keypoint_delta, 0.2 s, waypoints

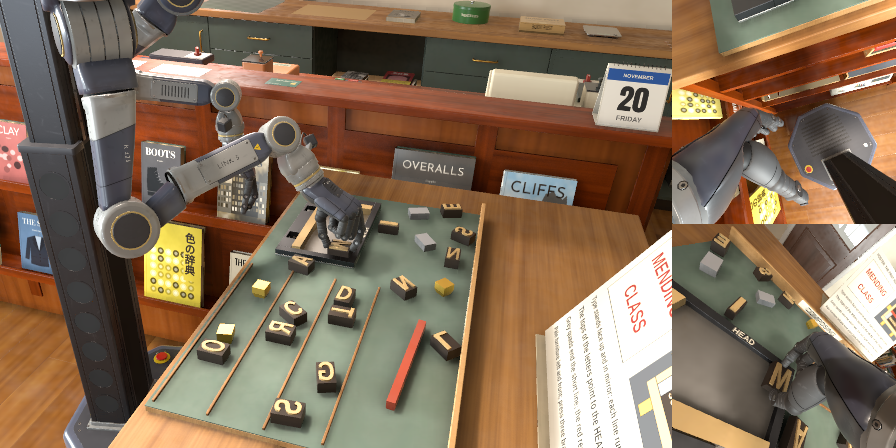R 26 602 947, 2 100 -7, 96 -4 -26, 23, tips 15 20 124, 15 72 125, 7 45 63, -10 42 56, -22 42 50. L -249 655 1224, -53 82 -19, -84 -54 2, 96, tips 15 12 123, 21 -106 124, 4 -106 125, -13 -107 122, -28 -104 102. Base. Camera 645, 1 51 86, 100 -3 0

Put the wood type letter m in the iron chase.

R501501499514499495485500503t501512498i501489498m500500500r500499501l500500500 L500500500 B500500500
